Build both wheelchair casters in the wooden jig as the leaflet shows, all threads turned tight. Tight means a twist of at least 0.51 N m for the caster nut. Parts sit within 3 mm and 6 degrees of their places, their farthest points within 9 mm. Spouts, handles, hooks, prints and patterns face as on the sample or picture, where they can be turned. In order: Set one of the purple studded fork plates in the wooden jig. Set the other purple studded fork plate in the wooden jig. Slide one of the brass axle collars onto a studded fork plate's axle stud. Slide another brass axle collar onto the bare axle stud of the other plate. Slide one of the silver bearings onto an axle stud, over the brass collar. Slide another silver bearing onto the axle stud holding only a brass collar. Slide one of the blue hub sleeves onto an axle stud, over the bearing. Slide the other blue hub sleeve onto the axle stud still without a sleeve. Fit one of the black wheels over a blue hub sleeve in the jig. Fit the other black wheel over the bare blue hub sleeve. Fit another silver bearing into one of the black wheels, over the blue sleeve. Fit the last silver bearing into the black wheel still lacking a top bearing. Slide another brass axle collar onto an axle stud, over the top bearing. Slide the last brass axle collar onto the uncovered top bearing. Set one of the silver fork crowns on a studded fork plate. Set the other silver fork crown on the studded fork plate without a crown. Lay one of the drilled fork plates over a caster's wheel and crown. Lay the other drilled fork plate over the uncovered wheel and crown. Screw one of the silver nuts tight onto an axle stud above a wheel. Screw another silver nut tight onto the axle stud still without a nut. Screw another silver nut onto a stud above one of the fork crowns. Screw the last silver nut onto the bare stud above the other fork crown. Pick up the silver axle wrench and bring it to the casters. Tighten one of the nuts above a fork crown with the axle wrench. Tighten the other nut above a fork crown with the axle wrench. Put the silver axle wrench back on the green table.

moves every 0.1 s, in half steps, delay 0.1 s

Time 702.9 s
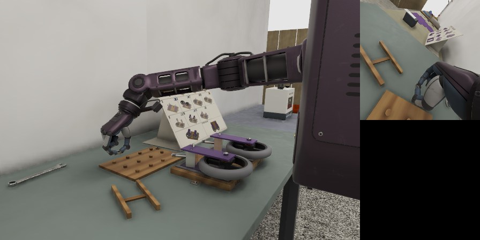C512 R462558408500600500430500429004t515526591i515547592m506537554r492535548l482534544e541503417

B507488472
B511482458
B514476446
B516472438
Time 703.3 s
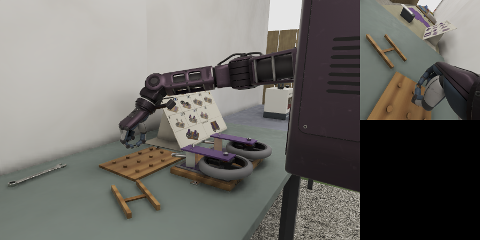C512 R475558428500600500422500437004t515526590i515547592m506537554r492535548l482534544e555503428

B517469431
B518468429
B518468430
B517469432
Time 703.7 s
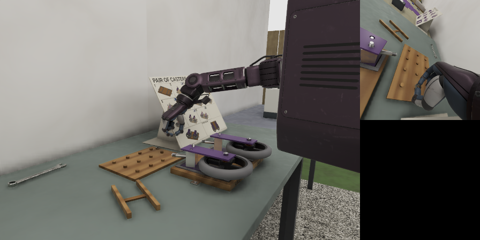C512 R502558458500600500412500453004t515526590i515547592m506537554r492535548l482534544e576503440

B515472438
B513477448
B510482460
B507488473
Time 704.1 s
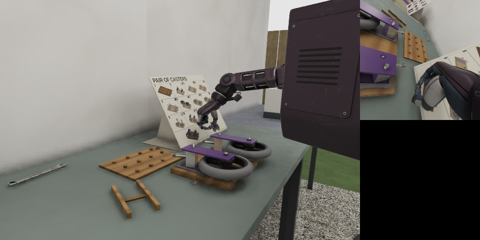C512 R535558482499600500404499471004t515526590i515547592m506537554r492535548l482534544e608503451

B503495487
hold
hold
hold
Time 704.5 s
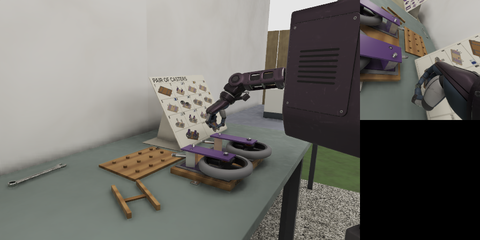C512 R538558483500600500404500473004t515526590i515547592m506537554r492535548l482534544e611503452

hold
R501496492500494500500
R498492480500486500500
R499486466500472500500
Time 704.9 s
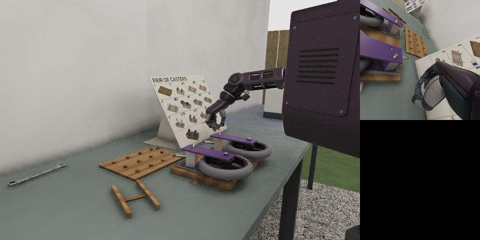C512 R538558483500600500405500470004t515526590i515547592m506537554r492535548l482534544e611503452

R500482456500462500500
R501478448500454500500
R501474440500450500500
R501474440500448500500e492482501
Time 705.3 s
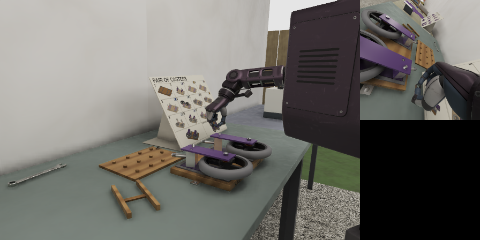C512 R539554474499600500417500445004t515526590i515547592m506537554r492535548l482534544e611503452

R501476442500450498500e488470501
R502480450500456498500e486468501
R500484460500466498500e484470501
R500490478500480500500
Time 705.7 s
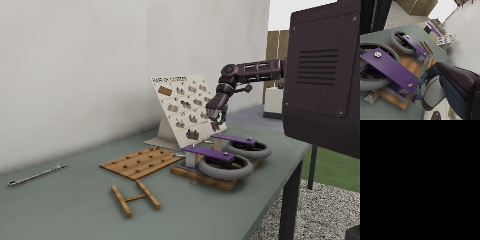C512 R539550463500600501440500420004t515526590i515547592m506537554r492535548l482534544e609498452

R501496490
hold
hold
hold
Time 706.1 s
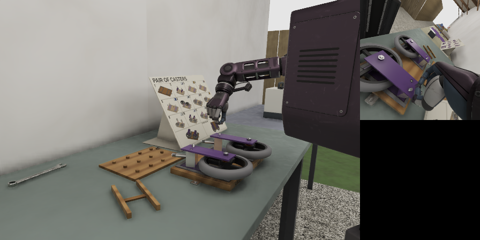C512 R539549461500600500444500417004t515526590i515547592m506537554r492535548l482534544e608496452

R498502496t499505498i501493496r500501499l500501499
R498506496m500500499
R498512496t500507497i502491495
R498516496
R497518494498500498500
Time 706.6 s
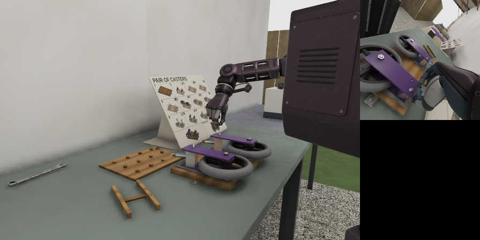C512 R539551461500600500444500417003t514526590i516547592m506537553r492536547l482535543e607497452

R497518494i500492496m500501499
R498516496500500500500
R498512498
R498508498
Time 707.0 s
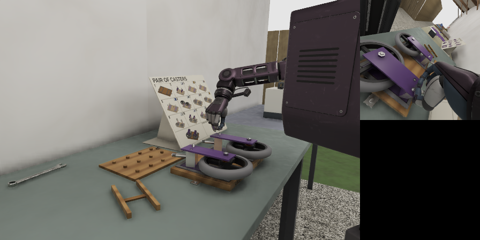C512 R539554460500600499444500417004t514526591i516547592m506538553r492536547l482535543e607499452

R498506498500508500500
R500502498500544500500e536490503
R500500500502580500500
R502498500502594500500
